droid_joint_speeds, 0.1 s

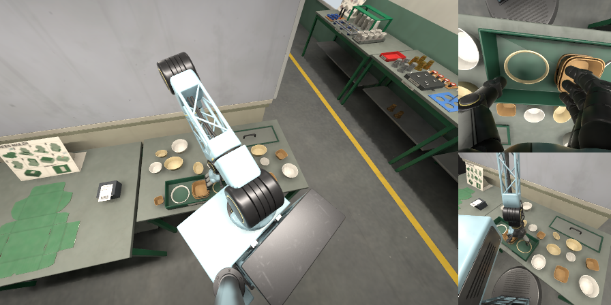R joints 9 69 -5 138 -13 -28 -61, 366 -76 122, 1 2 -100, 46 89 2, 112, tips 0 -69 176, 30 67 178, 0 67 178, -30 67 178. Torso joints 868. Base. Camera -8 158 1185, 40 -35 -85, -66 -75 0

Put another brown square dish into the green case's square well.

[0.43, 0.07, -0.22, 0.06, -0.32, -0.13, -0.32, 0.26, 0.000, 0.000, 0.000, 0.000, 0.000, 0.000, 0.000, 0.000, 0.000, 0.000, 0.000, 0.000, 0.000, 0.000, 0.000, 0.00]
